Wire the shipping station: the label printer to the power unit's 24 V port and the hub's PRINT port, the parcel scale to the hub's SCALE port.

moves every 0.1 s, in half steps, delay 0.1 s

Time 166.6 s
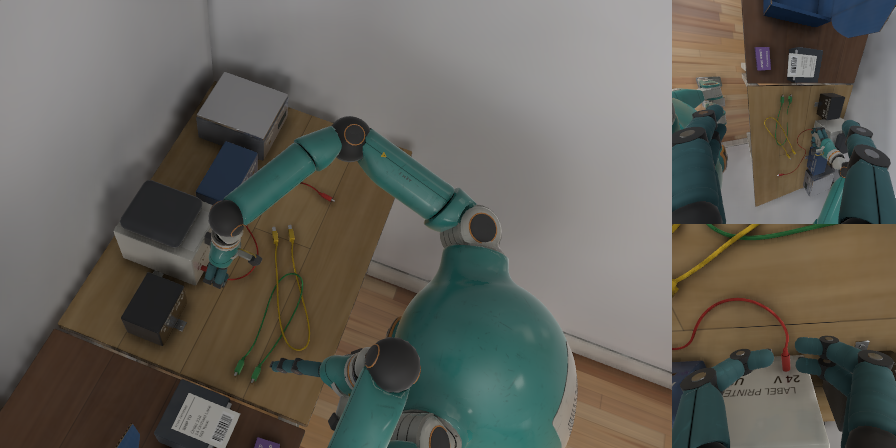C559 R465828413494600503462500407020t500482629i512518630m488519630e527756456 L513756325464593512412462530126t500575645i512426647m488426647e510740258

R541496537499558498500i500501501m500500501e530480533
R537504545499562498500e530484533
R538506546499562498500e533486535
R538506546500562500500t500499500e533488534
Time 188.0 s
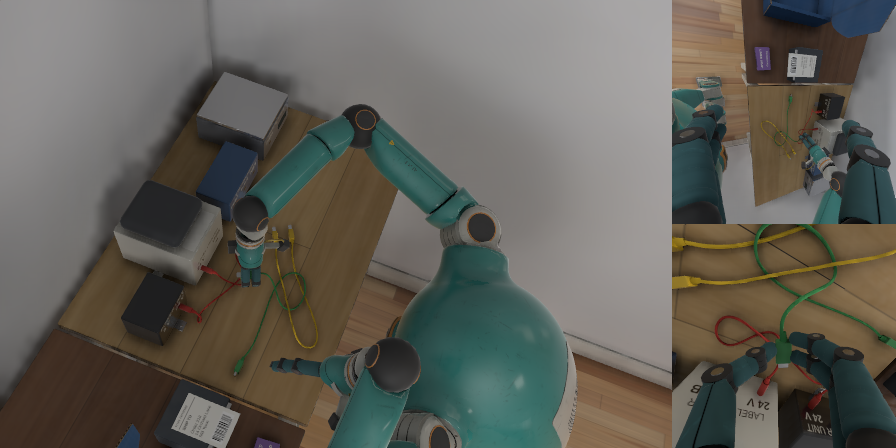C559 R478828410499600494516494401012t500484645i512514646m488513646e533759467 L513756325464593512412462530126t500575645i512426647m488426647e511740258

R479514575499538498500e520508526
R470520551500530500500e504512509
R463526530500524500500e489516494
R463528516500518500500e481518487
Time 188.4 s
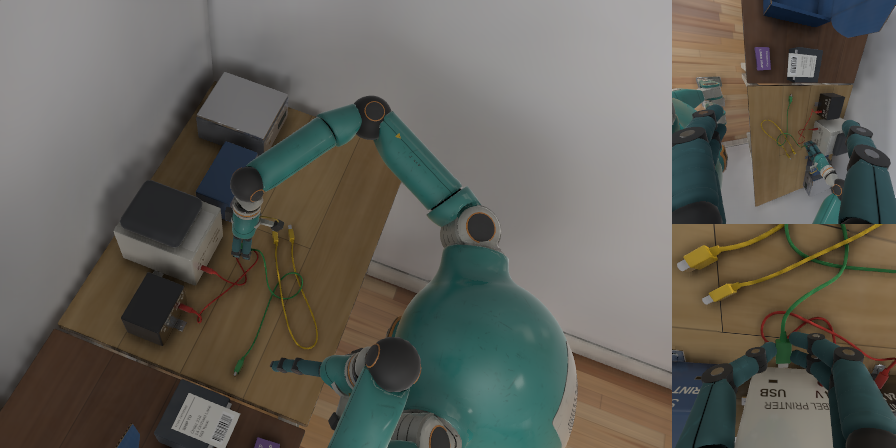C559 R473831430496600494483493402012t500484645i512514646m488513646e538761473 L513756325464593512412462530126t500575645i512426647m488426647e510740258

R470522511500514500500e487516490
R483514506500510500500e492506493
Re499500498
R500498500501500502500
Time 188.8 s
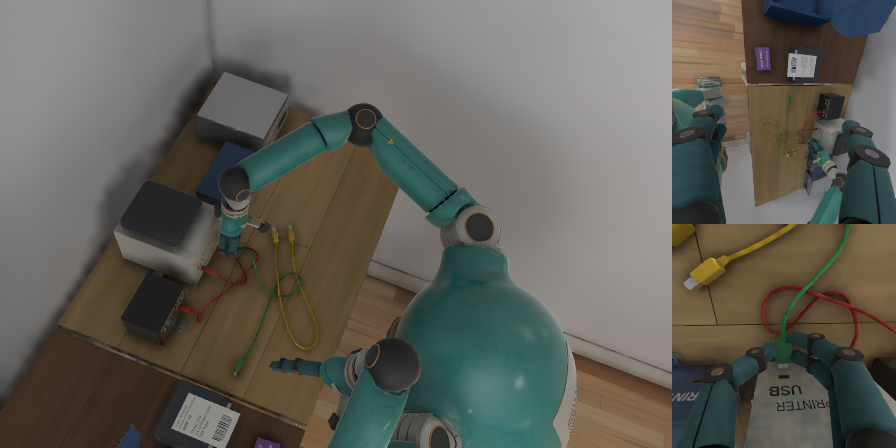C559 R467836432496600494472493404012t500484645i512514646m488513646e534764470 L513756325464593512412462530126t500575645i512426647m488426647e511740258

hold
hold
hold
R494498501497498499500
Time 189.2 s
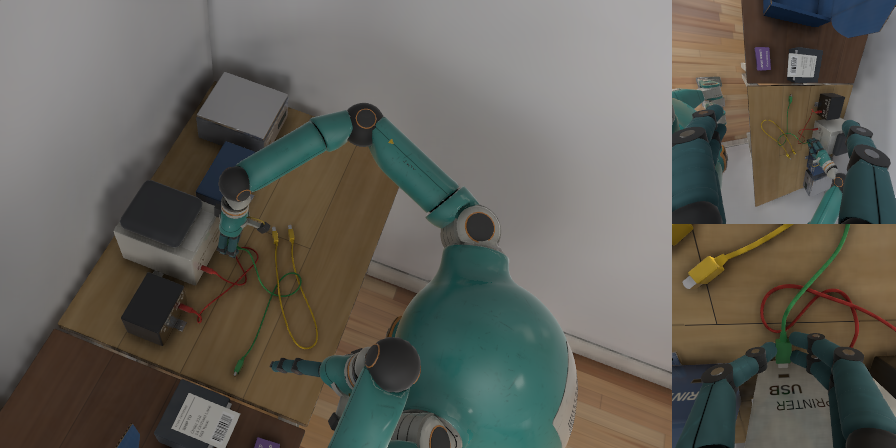C559 R467836432496600494472493404012t500484645i512514646m488513646e534763470 L513756325464593512412462530126t500575645i512426647m488426647e511740258

R488498503497496497500
R486500504
R488500503
R491500504
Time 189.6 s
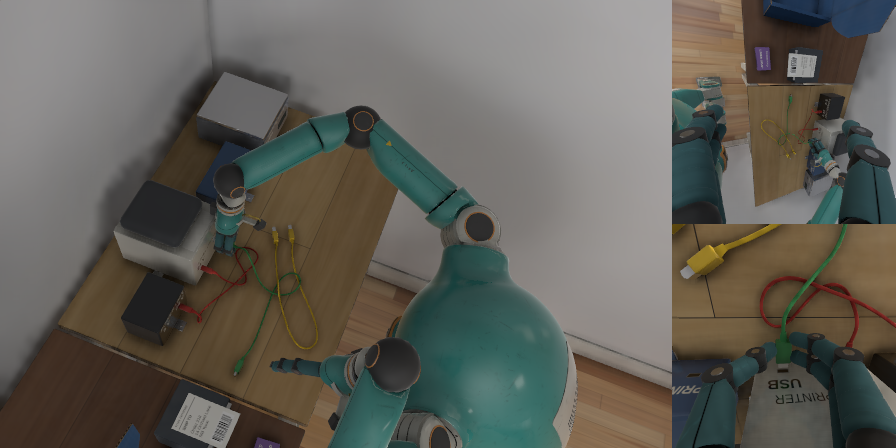C559 R465835433497600492474492404012t500484645i512514646m488513646e533765469 L513756325464593512412462530126t500575645i512426647m488426647e511740258

R491500504
R491500504
R490500502
Rt500515494i500488495
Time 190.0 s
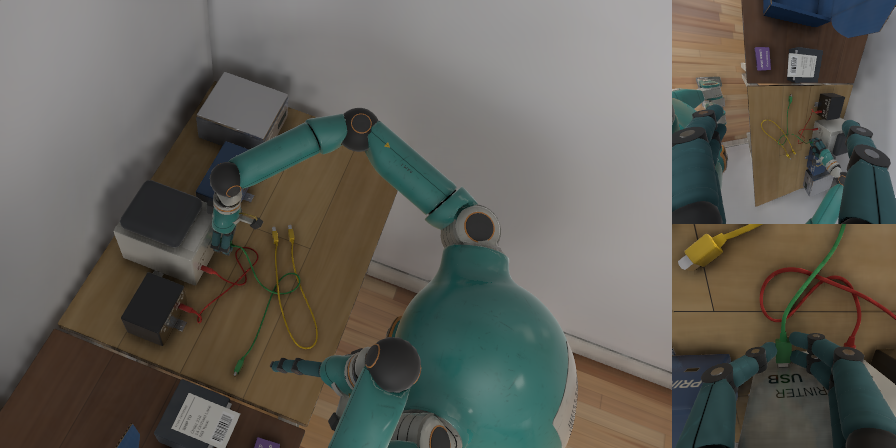C559 R463835434497600492474492404012t500484645i512514646m488514646e532765468 L513756325464593512412462530126t500575645i512426647m488426647e511740258

Rt500517492i500486494m500487495
Rt500520491i500484493m500486494
Rt500521490i500483493m500485494
R495500502
R491500504
R485500505
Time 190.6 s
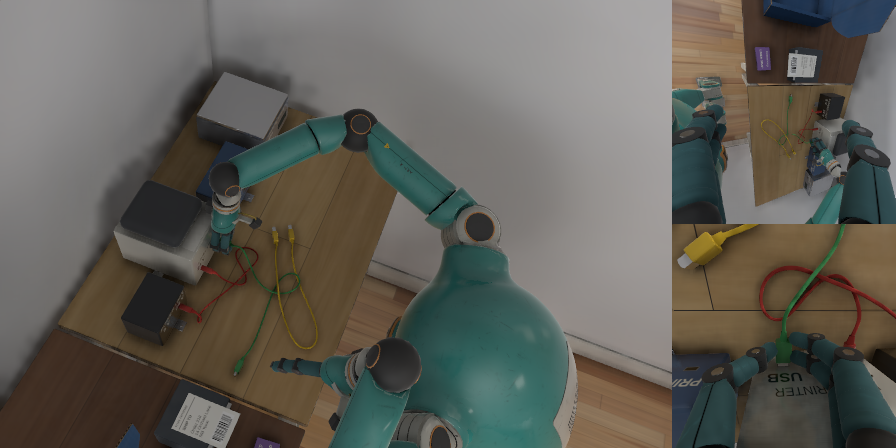C559 R463835434498600492474492404012t500485644i512514645m488513646e532766468 L513756325464593512412462530126t500575645i512426647m488426647e511740258

R479500507
R477500508
R481500506
Ri500484494m500484493
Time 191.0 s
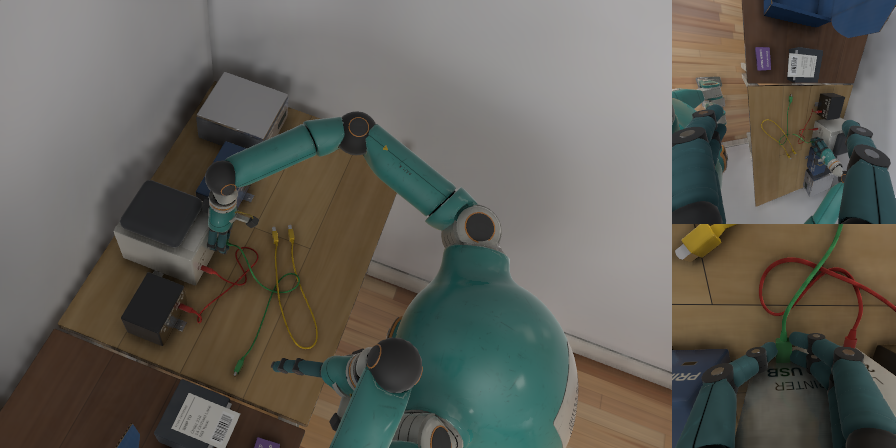C559 R461835434498600492474492404012t500485644i512514646m488513646e530767466 L513756325464593512412462530126t500575645i512426647m488426647e511740258

hold
hold
R495500502
R504500500500500500500
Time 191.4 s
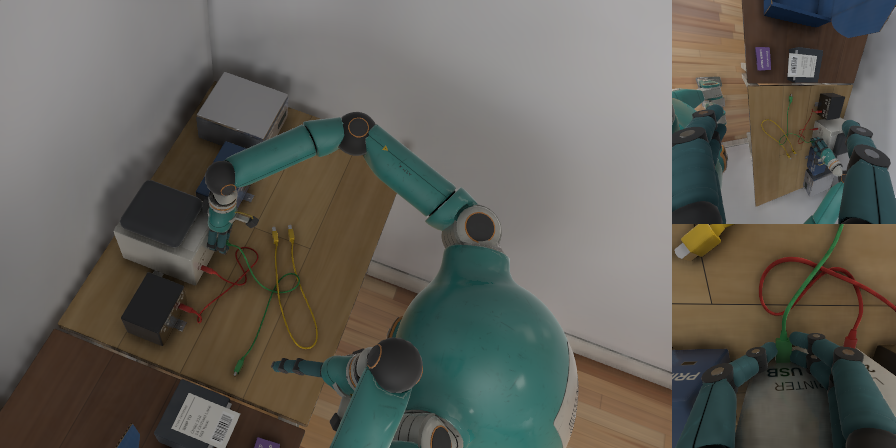C559 R461836434498600492474492404012t500485645i512514646m488513646e530767466 L513756325464593512412462530126t500575645i512426647m488426647e511740258

R504500500
hold
Rt500515493i500489495m500488495
R502500499
Rt500512495i500491497m500490497
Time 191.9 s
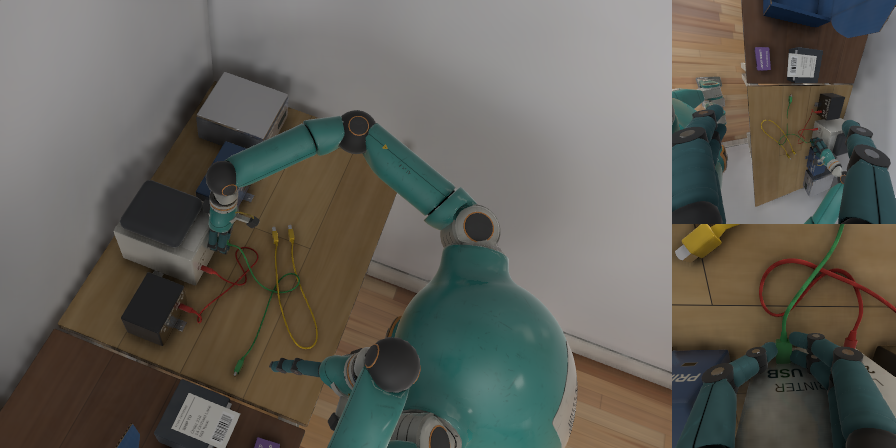C559 R461836434498600492474492404012t500485645i512514646m488513646e531766467 L512756325464593512412462530126t500575645i512426647m488426647e511740258

Rt500504498i500497499m500497499
Rt500499500i500501500m500501500
Rt500498500i500502500m500502500
Rt500497500i500503500m500503500
Rt500496500i500504500m500504500
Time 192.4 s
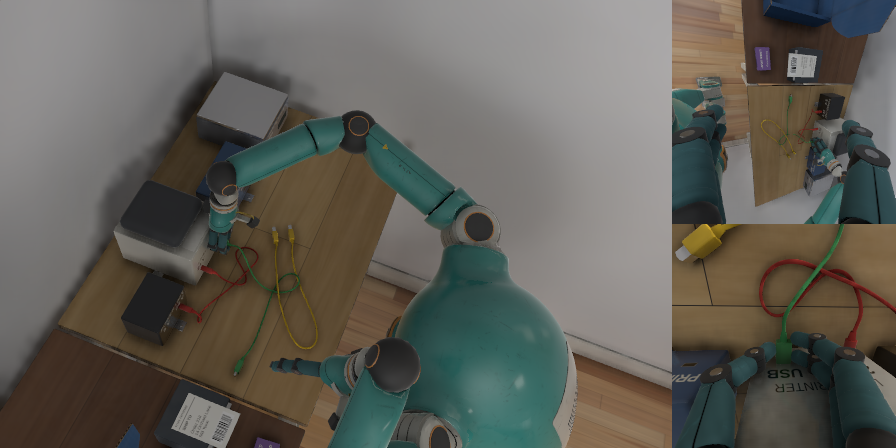C559 R462836434498600492474492404015t500483645i512516646m488515646e531766467 L513756325464593512412462530126t500575645i512426647m488426647e511740258

Rt500495500i500505500m500505500
Rm500505500
Ri500503500
hold
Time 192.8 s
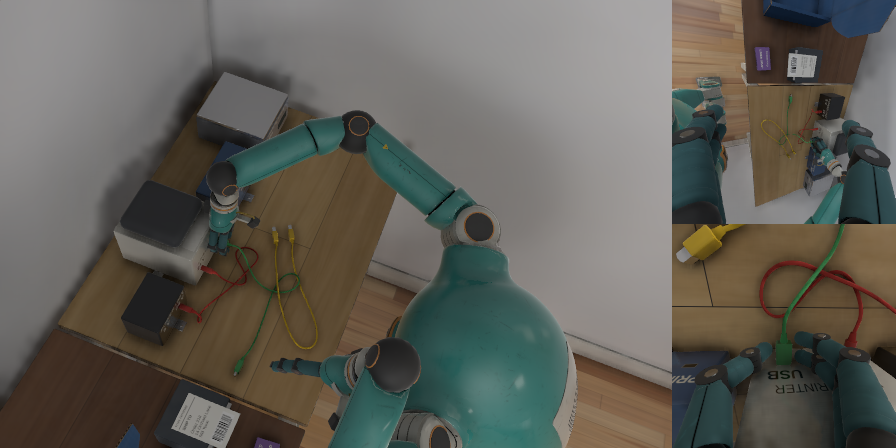C559 R462836434498600492474492404024t500478645i512519646m488519646e531766467 L513756325464593512412462530126t500575645i512426647m488426647e511740258

hold
hold
R507484497t500503500i500496500m500496500
R517470494502496499500
R534462489506484499500m500496500e517468508
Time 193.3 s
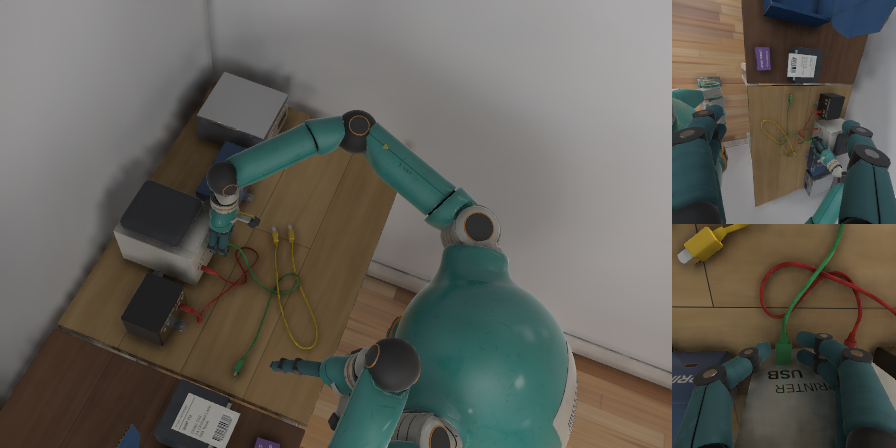C559 R462834434498600492474492404026t500478645i512521646m488521646e531766468 L512756325464593512412462530126t500575645i512426647m488426647e511740258

R551464477509470500500t500503500i500497500m500497500e522460510
R555470456513458501500t500499500i500501500m500499500
R549478434517452503500t500505499i500496499m500496499
R532492415516450506500t500502500i500499500m500499500
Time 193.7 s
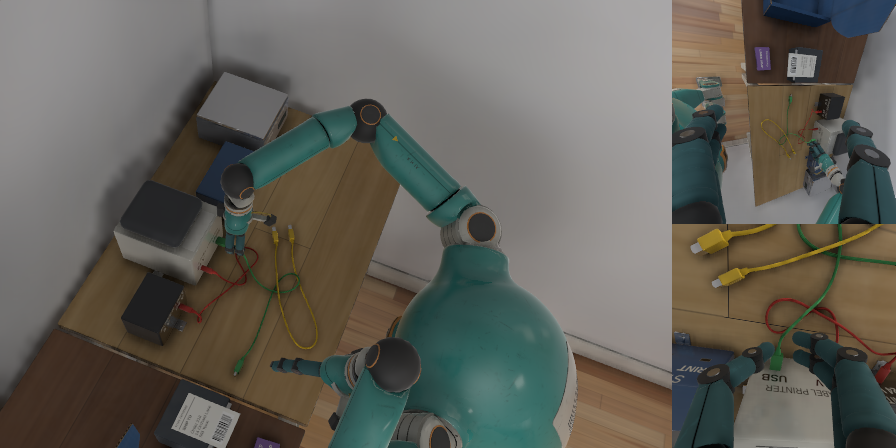C559 R472827429498600499494499400019t500481645i512517646m488517646e535758469 L513756325464593512412462530126t500575645i512426647m488426647e511739258

R517502405515452509500t500504499i500497499m500496499
R510508401515454509500t500510496i500491497m500491497e467486440
R510508399513454510500t500501500i500499500m500499500e465486432
R511508403513454510500t500505499i500496499m500496499e468492433
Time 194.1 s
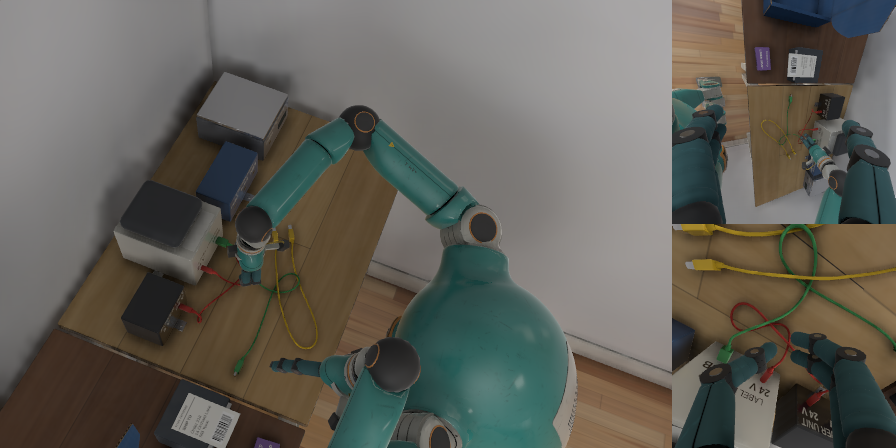C559 R476826409491599509530511405011t500485643i512514645m488513645e530755459 L512756325465593512412462530126t500575645i512426647m488426647e510740258

R511506403514452511500t500494503i500505502m500505502e471492430
R511508403514452511500e473494425
R510506401513454510500t500495502e476494423
R511508403513454510500e480496421
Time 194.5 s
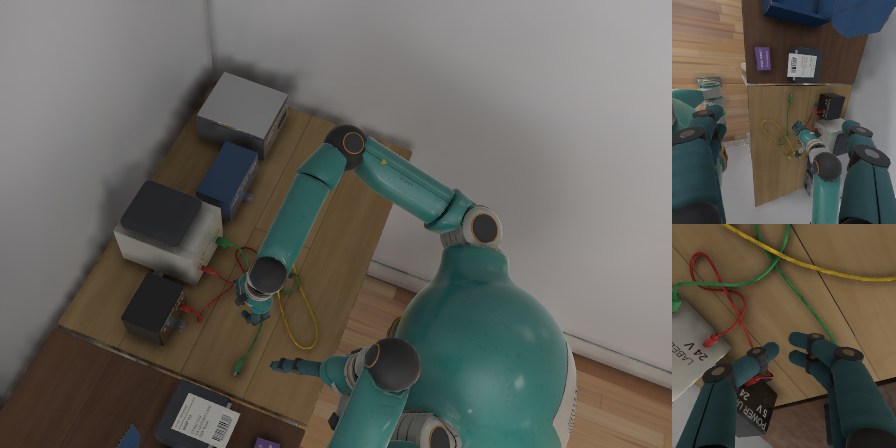C559 R478828390480597514557523421009t500486644i512513645m488512645e523753444 L513756325464593512412462530126t500575645i512426647m488426647e510740258

R512508405514454511500e485498423
R511514412514454511500e489502426
R509518426511458510500m500501500e492506438
R505526456506466508500e494510468
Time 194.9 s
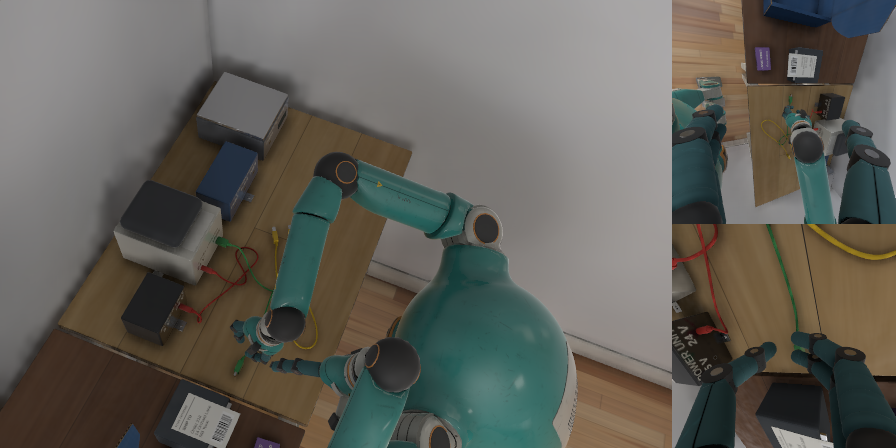C559 R480830367466593515580537452015t500483645i512516646m488515646e519753426 L513756325464593512412462530126t500575645i512426647m488426647e510740258

R502532484503476507500
R500522500500488504500
hold
hold
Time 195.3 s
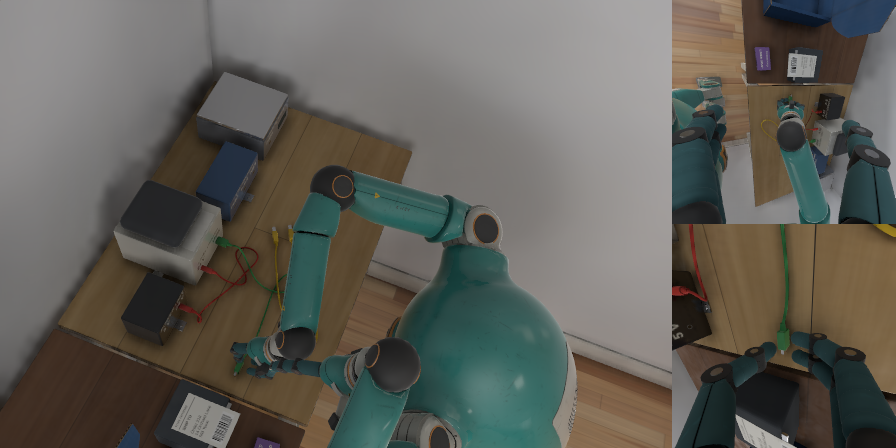C559 R481835361459591511585542469016t500483645i512516646m488516646e518755422 L513756325464593512412462530126t500575645i512426647m488426647e510740258

hold
hold
R496514500500498500500
R492528501
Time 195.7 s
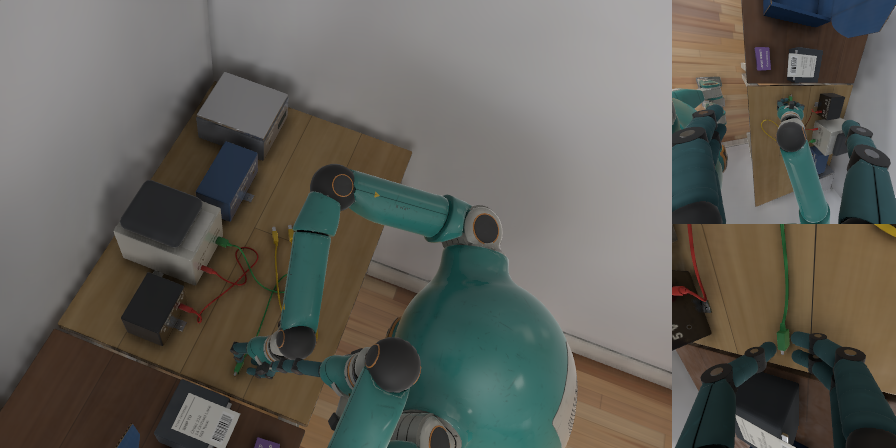C559 R480835361459591511585542469016t500483645i512516646m488516646e518755423 L513756325464593512412462530126t500575645i512426647m488426647e510740258

R494528501
R496520502
R495512502
R489506505
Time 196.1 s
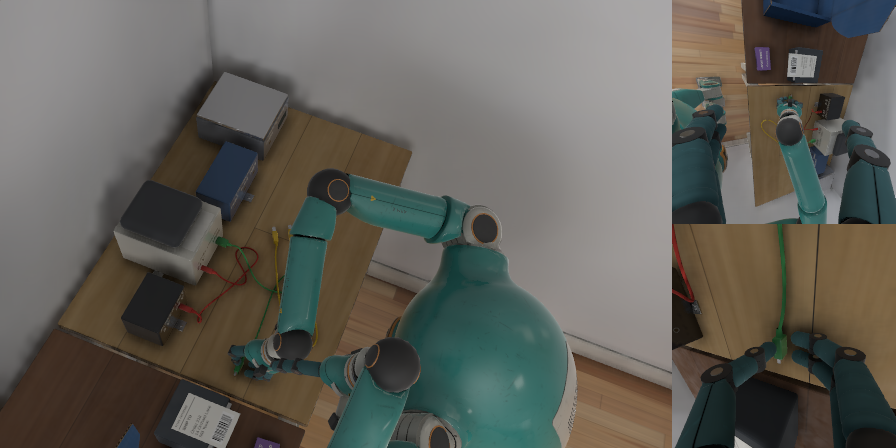C559 R479841361459591511585542470016t500483645i512516646m488516646e517758422 L513756325464593512412462530126t500575645i512426647m488426647e510740258

R487506506498500496500
R485506505497500493500
R486506504497500488500t500501500
R490504502495498485500
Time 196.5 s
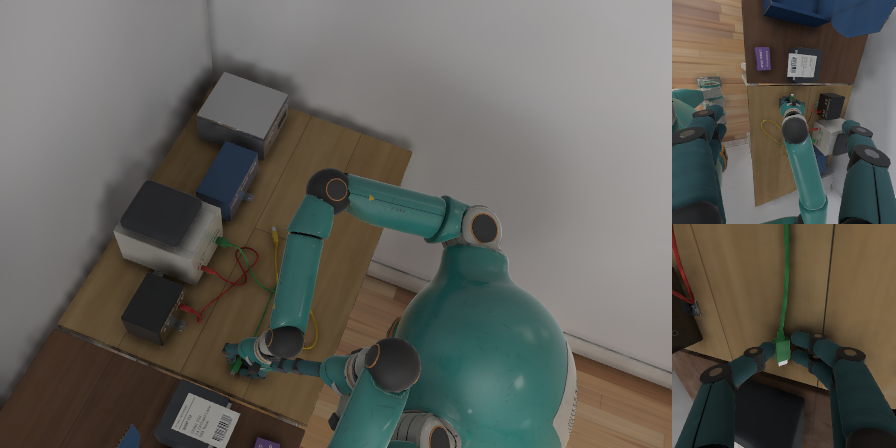C559 R476841362461592510586540469017t500482645i512516646m488516646e517760423 L513756325464593512412462530126t500575645i512426647m488426647e510740258

R493504503494500481500t500502500
R491506504493500479500i500501501
R490506502491500475500t500502500
R492508501490500472500t500502500e494526507
